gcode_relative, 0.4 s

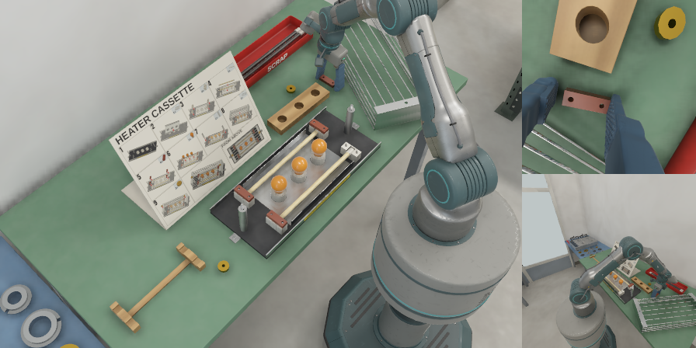R 622 -228 15, 12 0 -99, 99 2 12, 64. Base. Camera -171 858 1347, 41 -41 -82, -72 -69 -2

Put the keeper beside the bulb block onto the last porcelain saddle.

G91 G1 X0.7 Y-0.2 Z0.3 A-0.2 B0.4 C0.0 S48.9
